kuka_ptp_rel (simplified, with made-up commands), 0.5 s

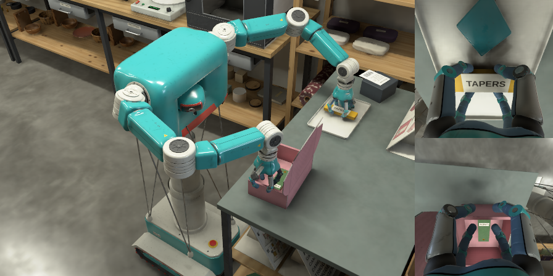R joints 83 40 -75 88 89 -87 -76, 495 -133 117, -1 -2 -100, -77 64 0, 44, tips 0 -29 123, 29 0 123, 0 29 123, -29 0 123. L joints 76 73 -98 74 105 -63 -122, 498 496 27, -1 1 -100, 70 71 -1, 53, tips 0 33 122, 33 0 122, 0 -34 123, -34 0 122. Torso joints 423. Base. Camera 1000 -1045 1206, -48 59 -65, 80 59 -6

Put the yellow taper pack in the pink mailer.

R: PTP_REL {A1 -0.10, A2 -0.09, A3 -0.07, A4 -0.14, A5 -0.07, A6 0.09, A7 -0.08}
R: GRIP(44.6)
L: PTP_REL {A1 7.53, A2 3.10, A3 0.23, A4 10.47, A5 -1.24, A6 -5.27, A7 14.37}
L: GRIP(38.3)
SET_torso({t1 1.0})
